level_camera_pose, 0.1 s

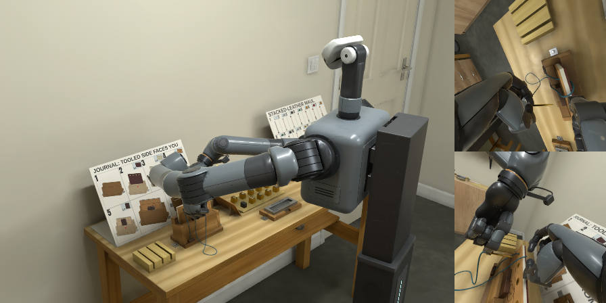R -139 903 1691, -11 92 -38, -87 -28 -40, 5, tips 17 32 108, 25 61 109, 6 44 75, -13 40 66. L -76 915 1627, 58 58 58, 3 -72 69, 0, tips 17 -39 107, 24 -50 109, 6 -44 68, -13 -41 60. Base. Camera 1058, 0 39 92, 100 -1 0
R465726673489592462413472460005t500500500i500500500m500500500r500500500 L481729657558558558503428569000t500500500i500500500m500500500r500500500 B500500500

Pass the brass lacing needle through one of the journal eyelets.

R464729675488592462413472460005m500500499r500501500 L480730658561558554500432573000t501498499i500502499
